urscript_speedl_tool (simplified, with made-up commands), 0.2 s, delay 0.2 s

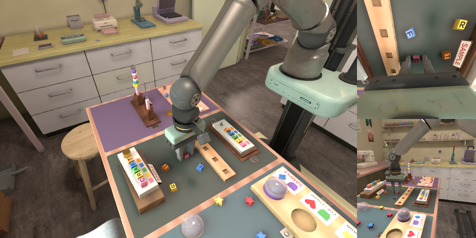R 13 482 396, 0 100 0, -82 0 -57, 31. Camera 495, -1 65 76, 100 2 0

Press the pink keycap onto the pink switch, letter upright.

speedl(in_tool([0.000, 0.000, -0.005, 0.00, 0.00, 0.00]), a=5)
rq_move(255)
